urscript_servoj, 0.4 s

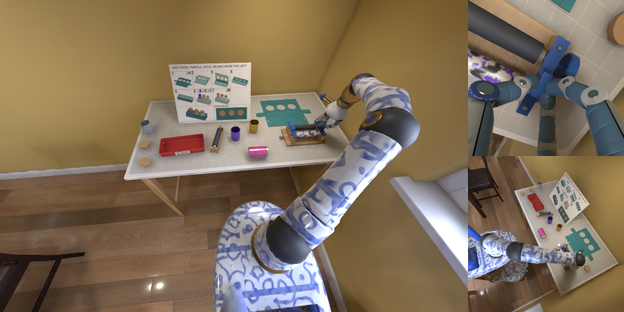R joints 56 48 33 65 -19 63 62, 560 -362 86, 20 1 -98, 1 -100 -1, 4, tips 0 -17 146, 5 5 145, -5 5 146. Torso joints 450. Base. Camera 12 144 644, 57 -5 -82, -9 -100 0
servoj([0.9783, 0.8353, 0.5677, 1.1392, -0.3238, 1.1007, 1.0793])
rq_move(247)
set_thumb([0.000, -0.017, 0.146])
set_index([0.005, 0.005, 0.145])
set_middle([-0.005, 0.005, 0.146])
set_torso([0.450])
set_base([0.000, 0.000, 0.0000])

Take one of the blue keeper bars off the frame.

servoj([0.9743, 0.8126, 0.5705, 1.0906, -0.3076, 1.1661, 1.0688])
rq_move(192)
set_thumb([0.000, 0.013, 0.126])
set_index([-0.026, -0.015, 0.112])
set_middle([0.028, -0.017, 0.111])
